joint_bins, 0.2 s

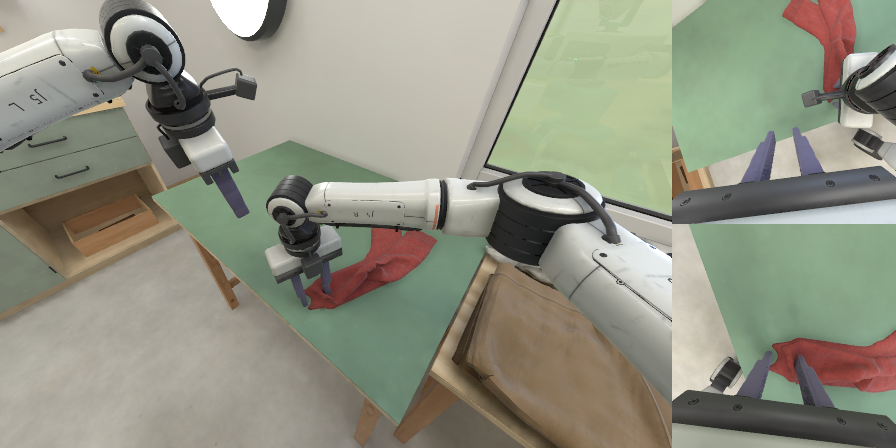R joints 87 0 -97 76 -94 86 50, 455 47 15, 4 -7 -100, 46 -89 8, 44. L joints 98 41 -77 98 -93 98 2, 524 189 212, 26 -2 -97, -78 -59 -20, 32. Torso joints 247. Base. Head 0 41. Camera 153 0 484, 75 0 -66, 0 -100 0

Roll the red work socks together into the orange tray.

128 129 128 130 127 127 129 78 128 128 128 128 128 128 128 64 128 128 128 128 128 128
